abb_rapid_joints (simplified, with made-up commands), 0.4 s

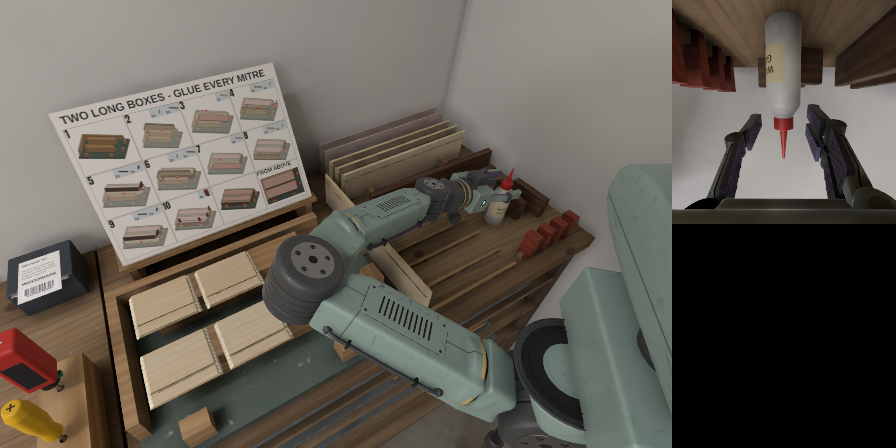R joints 0 110 96 125 -15 13 -85, 236 -511 119, -70 -67 -27, 69 -72 1, 57. Torso joints 600. Base. Camera 445 243 693, 18 -68 -71, -97 -24 -1
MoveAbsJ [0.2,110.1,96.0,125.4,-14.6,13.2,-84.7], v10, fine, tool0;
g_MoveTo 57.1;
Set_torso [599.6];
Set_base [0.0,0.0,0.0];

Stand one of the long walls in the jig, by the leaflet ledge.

MoveAbsJ [-10.6,124.1,87.0,124.4,3.6,23.6,-95.2], v200, fine, tool0;
g_MoveTo 22.1;
Set_base [0.1,-0.1,0.0];
